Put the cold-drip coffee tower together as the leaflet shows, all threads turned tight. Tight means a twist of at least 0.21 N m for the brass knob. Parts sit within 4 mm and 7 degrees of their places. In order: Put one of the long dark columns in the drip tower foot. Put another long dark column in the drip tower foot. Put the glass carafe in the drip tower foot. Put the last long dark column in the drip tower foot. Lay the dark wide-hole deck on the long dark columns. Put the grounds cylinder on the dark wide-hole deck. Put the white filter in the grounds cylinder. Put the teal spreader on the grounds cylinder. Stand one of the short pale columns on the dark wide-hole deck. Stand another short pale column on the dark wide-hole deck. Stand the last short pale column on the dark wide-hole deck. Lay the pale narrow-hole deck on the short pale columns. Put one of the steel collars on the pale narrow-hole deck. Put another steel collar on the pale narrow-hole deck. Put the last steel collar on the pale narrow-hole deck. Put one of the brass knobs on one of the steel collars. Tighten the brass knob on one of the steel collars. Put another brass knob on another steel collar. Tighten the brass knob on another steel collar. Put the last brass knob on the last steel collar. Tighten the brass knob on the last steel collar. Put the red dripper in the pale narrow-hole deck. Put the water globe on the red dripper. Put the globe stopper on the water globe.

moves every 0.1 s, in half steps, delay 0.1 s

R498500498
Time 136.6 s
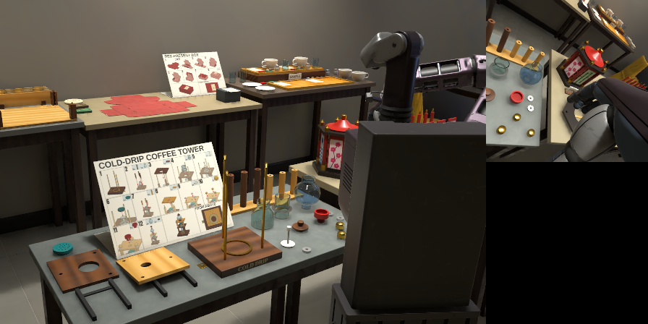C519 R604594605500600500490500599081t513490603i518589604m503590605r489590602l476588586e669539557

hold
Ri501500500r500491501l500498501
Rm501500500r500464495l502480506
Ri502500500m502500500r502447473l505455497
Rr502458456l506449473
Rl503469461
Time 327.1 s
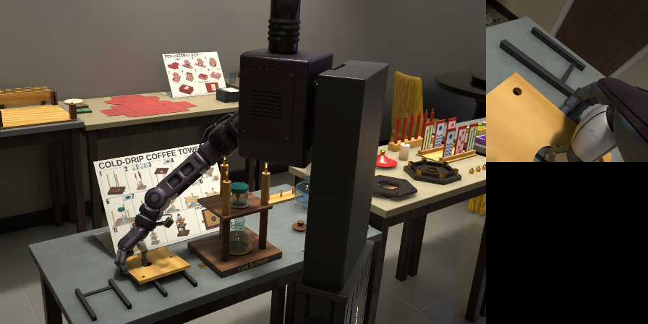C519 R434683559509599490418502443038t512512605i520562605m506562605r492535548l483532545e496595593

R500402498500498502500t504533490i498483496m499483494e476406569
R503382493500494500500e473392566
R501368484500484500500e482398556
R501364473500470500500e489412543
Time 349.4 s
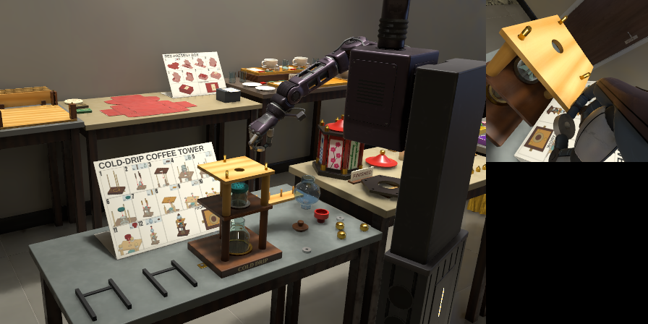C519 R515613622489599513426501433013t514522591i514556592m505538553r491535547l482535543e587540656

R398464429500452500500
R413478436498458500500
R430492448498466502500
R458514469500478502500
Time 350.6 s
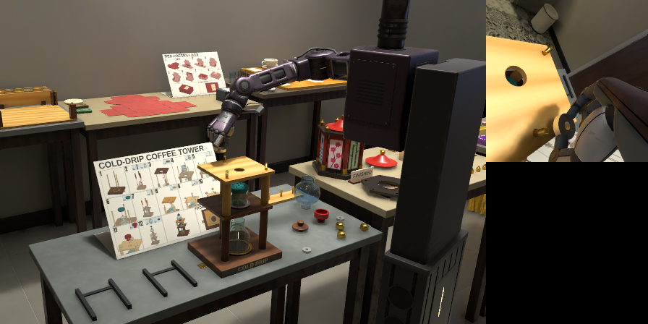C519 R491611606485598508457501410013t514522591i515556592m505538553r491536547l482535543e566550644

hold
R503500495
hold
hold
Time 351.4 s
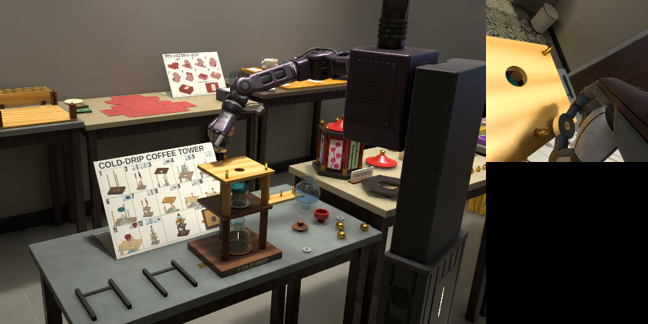C519 R491611606485598508457501410013t514521591i515556592m505538553r491536547l482535543e566549644

R511502502
R513502502
R508504501
R506508499
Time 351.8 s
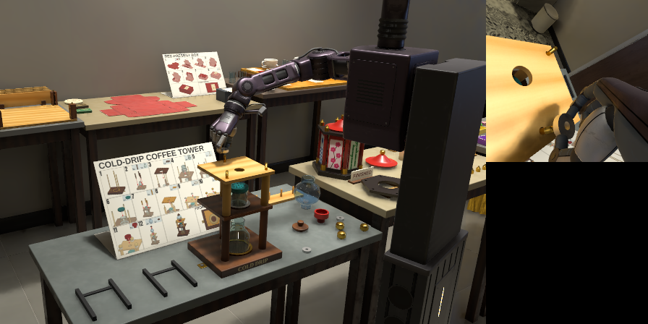C519 R493612607485598508457501410013t514521591i515556592m505538553r491536547l482535543e568550645

R502508498
R502510498
R500508498
R500508498
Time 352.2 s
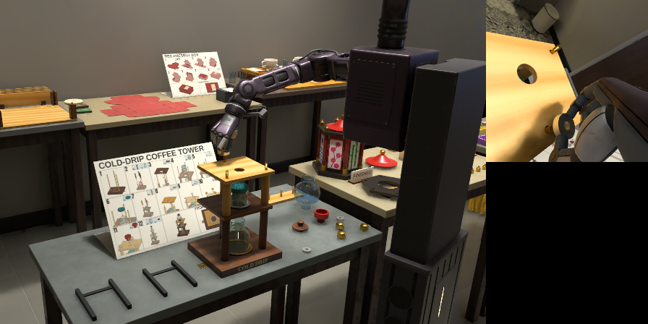C519 R493614607485599508457501410013t514521591i515556592m505538553r491536547l482535543e568551645

R499508496
R501510496
R501512496
R502512498
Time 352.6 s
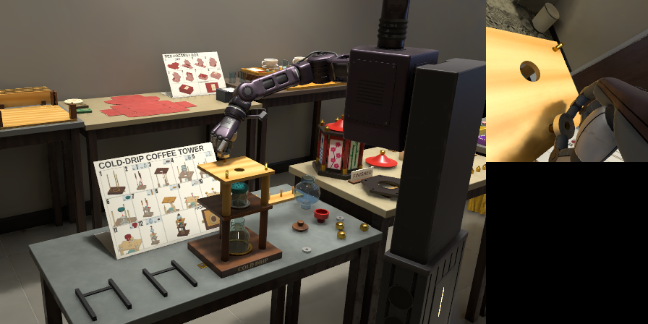C519 R493616607485598508457501410013t514522591i515556592m505538553r491536547l482535543e568553645

R500510498
R500510498
R501510496
R501512496
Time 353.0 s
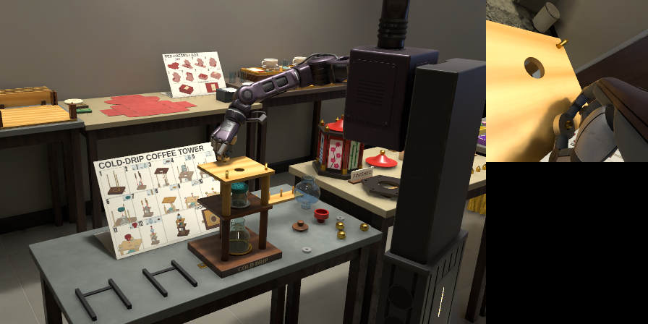C519 R493618607485598508457500410013t514522591i515556592m505538553r491536547l482535543e568554645

hold
R500504498
hold
hold
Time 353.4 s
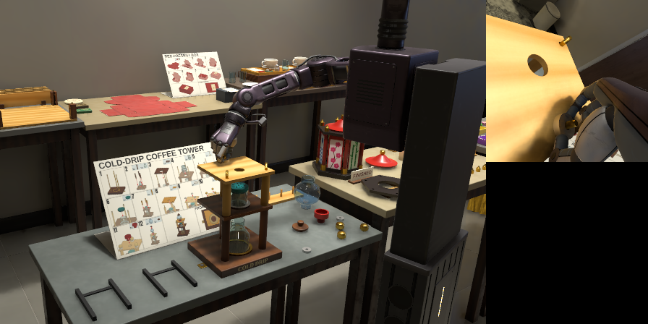C519 R493620607485598508457501410013t514521591i515556592m505538553r491536547l482535543e568555644

hold
Rt500502499i501495498
R502496498500502500500t500499500i500499500
Rt500498500i500502500
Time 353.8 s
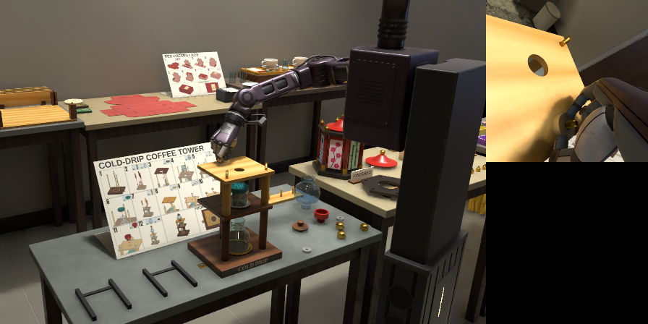C519 R493619607485599508456500410013t514521591i515556592m505538553r491536547l482535543e568555644

Rt499495501i499504500
Rt499491500i499510499m500499502r500500501l500500501
Rt499493499m500500505r500497503l501498502
Ri499505500m500500505r500499504l500498504
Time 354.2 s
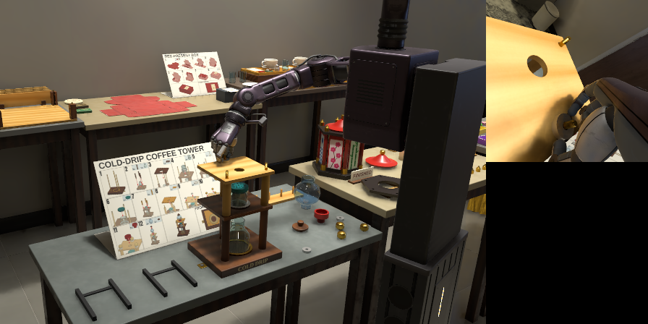C519 R493619607485598508456500410025t513513591i514565591m505537555r492535548l482534544e568555645

Ri499501500m500500505r500499503l500499503
R499484496t500501500m500500504r500500505l500500502e500484502
R501458496t501500500m500499504l500500501e501468506
R513442504500508500500r500500504l500500501e517454517
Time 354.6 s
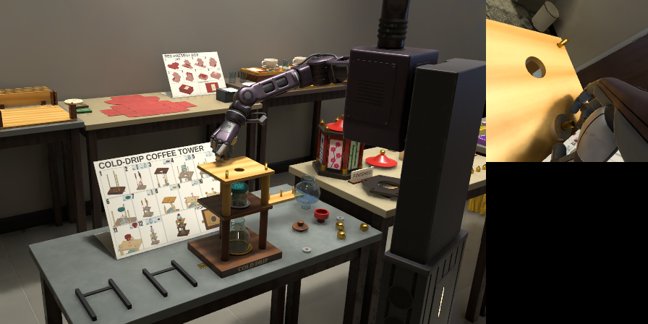C519 R493616607485598508456500410026t513513590i513566591m505537561r492534554l482533547e568552645

R535446514498520500500m500500501r500500502l500500501e540448531
R562466529496534501500l500500501e564444541
R587492543496548499500l500500501
R603512551494558499500l501500501
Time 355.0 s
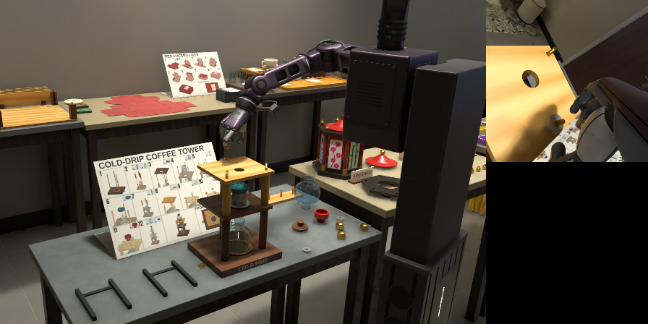C519 R504608613486599510437499422026t514512590i513566591m505537562r492534556l482533548e580540653

R609532550492562499500l501500501e600482537
R606542546492560499500e616536536
R604550548493560497500l500500501
R605554552494562499500
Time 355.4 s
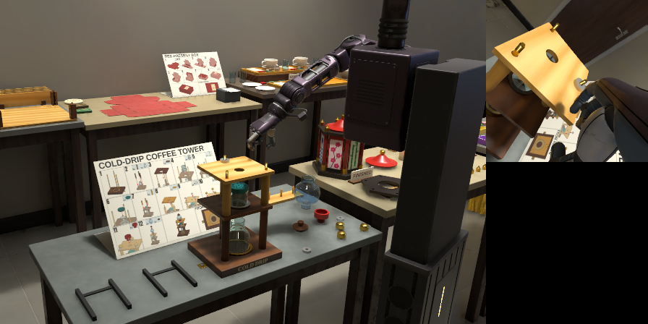C519 R526616624491599509411496455026t514512590i513566591m505537562r492534556l482533549e603544660

R605558552494564499500
R605562552494562499500
R603566553496560499500
R603570553496560499500
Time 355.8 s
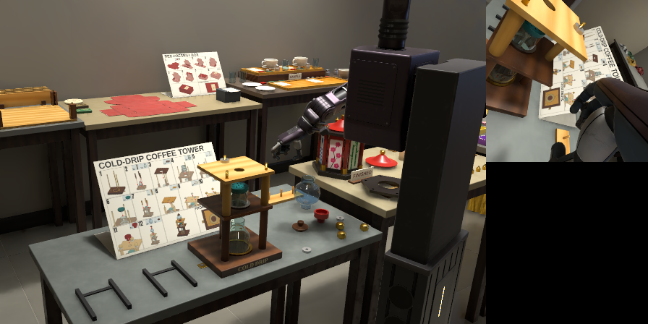C519 R548629635495600507400495497026t514512590i513566591m505537562r492534556l482533550e629558658

R603570551496560499500
R600572549496558501500
R598574549496558501500
R596578548494556499500e539508481
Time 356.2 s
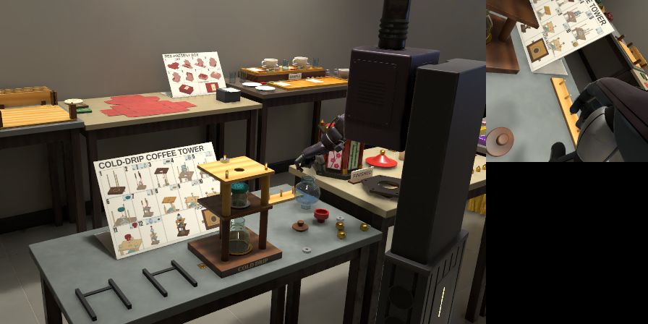C519 R566642644497600506406496533026t514512590i513566591m505537562r492534556l482533550e642562653

R594582548494556499500
R590584547496554499500
R589590545496552499500
R578588539496546499500
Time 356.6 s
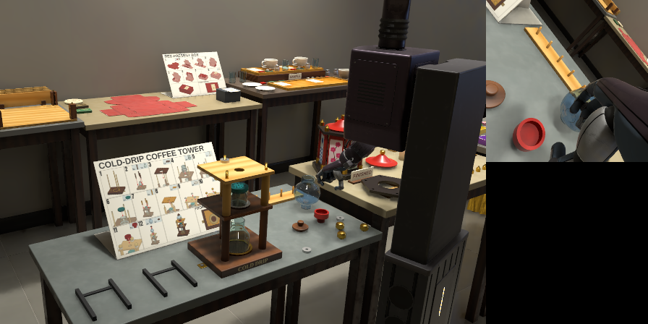C519 R586659654499600502425498566026t514512590i513566591m505537562r492534556l482533550e648565649

R563586531496538501500
R540574519498526500500
R520560509
R504540501e479526498
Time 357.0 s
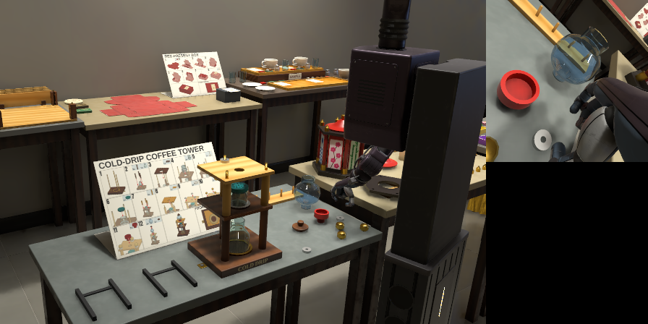C519 R598677660499600500442500582026t514512590i513566591m505537562r492534556l482533550e646575646

R500518500502502500500e486512501
R498502500e496502501
hold
hold
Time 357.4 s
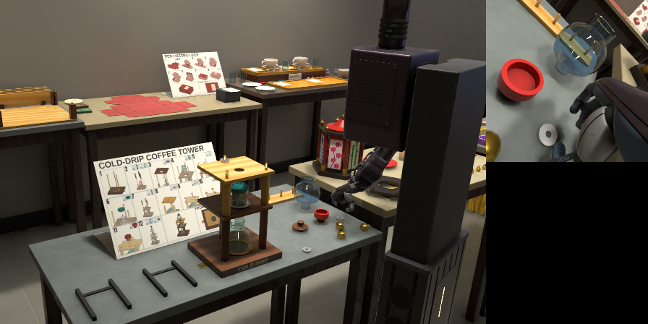C519 R598679660499600500443499582026t514512590i513566591m505537562r492534556l482533550e644577646

R498524498
R498546500
R498554500
R498546500
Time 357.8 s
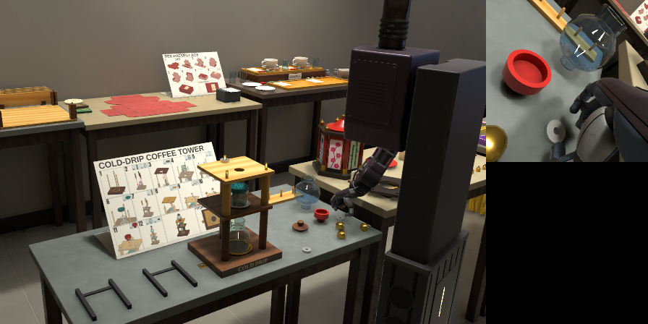C519 R598685660499600500443499582026t514512590i513566591m505537562r492534556l482533550e643581645

R500528498
hold
hold
hold
hold
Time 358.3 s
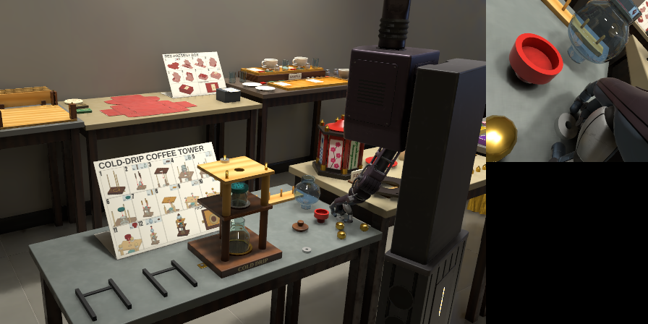C519 R598690660499600500443499582026t514512590i513566591m505537562r492534556l482533550e640586642

hold
R498500500
R496500501
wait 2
Ri500500501
Rt501500501
Rt500504500i501495500
hold
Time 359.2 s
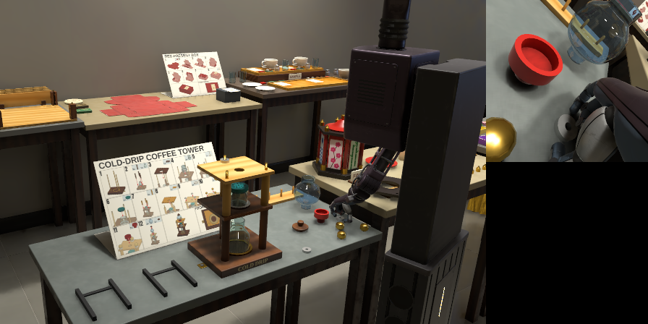C519 R598690660499600501443499582026t514512591i513565592m505537562r492534556l482533550e640586642

Rt500504500i501495500
Rt500503500i500495500
Ri500495500
Rt500502500i500495500
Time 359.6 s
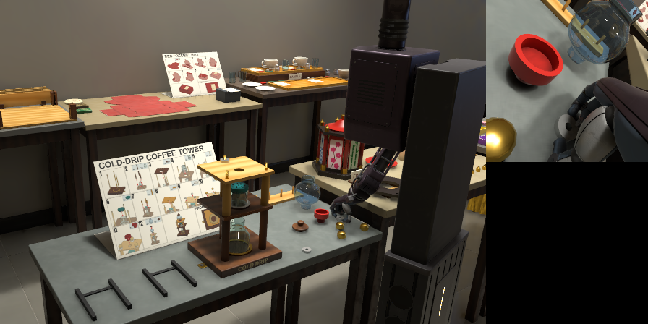C519 R597690660499600500443499582018t514517590i514559591m505537562r492534556l482533550e640586642

Rt500503500i500495500
Rt500504500i500495500
Rt500500499i500499500
Rt500502499i500498499r500500499
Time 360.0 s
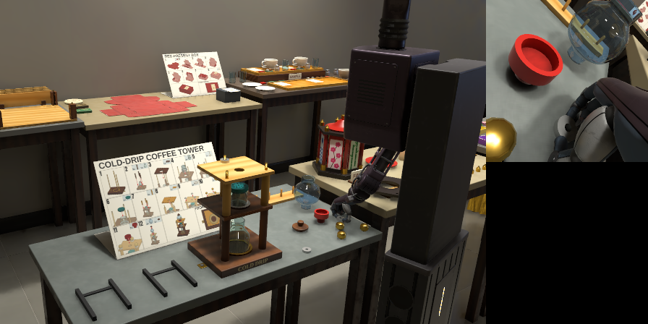C519 R597690660499600500443499582014t514519591i514555592m505537562r492534556l482533550e640586642

Rt501505498i501495497m500500497r500500497l500500498
Rt501506498i501494497l501500498
hold
Rt500506498i501492497m500500497r500500498l501500498
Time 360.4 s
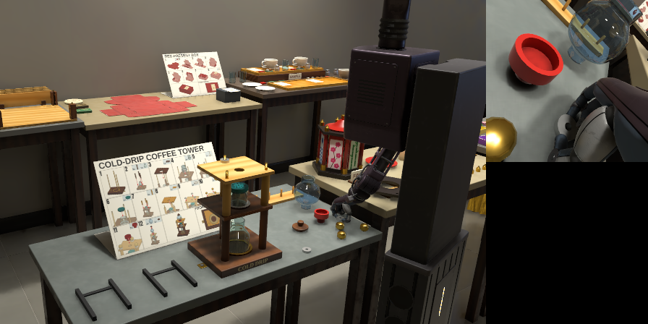C519 R598690660500600500443499582012t515521590i515555591m505537559r492534553l483533548e640586642

Rr500500498
Rm500500497r500500498l500500498
hold
Rm500500498r500500498l500500498
R498484498
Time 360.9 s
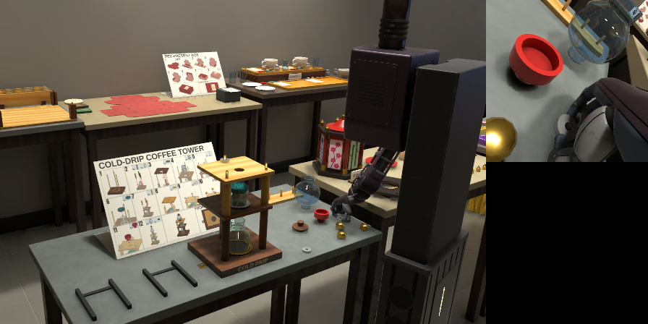C519 R598690660500600500443499582012t515521591i514555591m505537556r492534551l482533546e640586642

R497458496500498500500m500500498r500500498l500501498
R488426488500490500500
R471402475500478500500
R452390458500466500500m500501499r500501499l500501499e523424526
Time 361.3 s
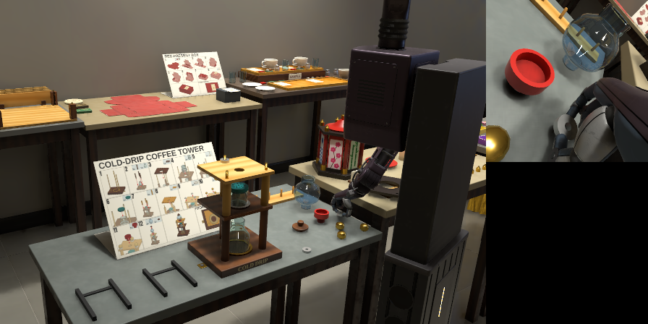C519 R596680659500600500440499580012t515521591i514555591m505537554r492534549l482534544e645576646

R439392446500458500500
R430398439498452498500
R427402434498446498500
R422406431498444500500r499501499
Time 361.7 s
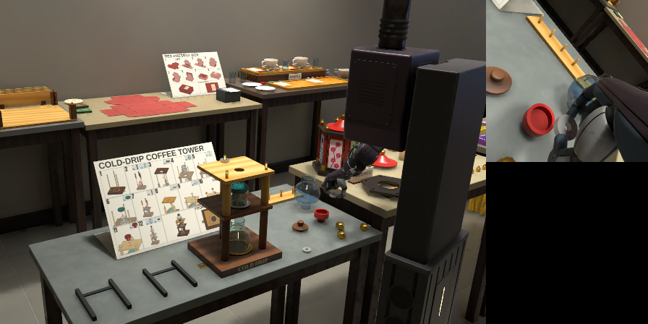C519 R586661650500600500422500562013t515521591i514555591m505538553r492535548l482535543e647567649

R422412429500444502500
R418412427500440502500
R417416425500440500500
R417420425500440500500e434476530
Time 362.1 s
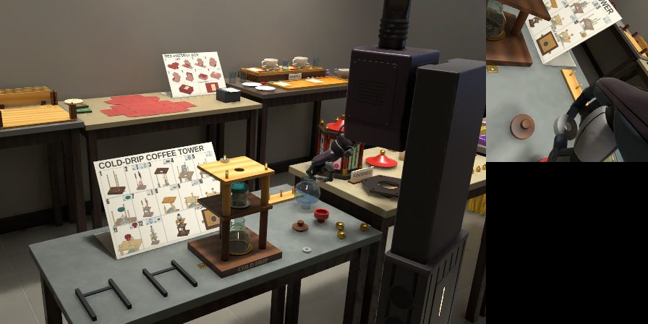C519 R568640634500600500402500522013t515521591i514555591m505538553r491535547l482535543e642561653

R415422424500438500500
R413424424500438500500
R413426422498438498500
R415430422498438498500
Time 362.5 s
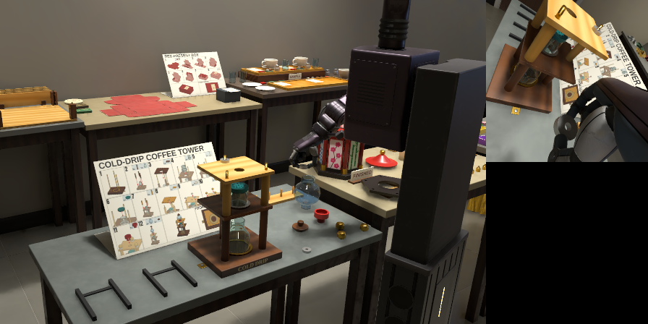C519 R553626621500600500401500484013t515521591i514555591m505538553r491535547l482535543e628556658

R415434422500438500500
R417440422500438500500
R417446424498440500500e363416474
R426458430498446500500e382434464
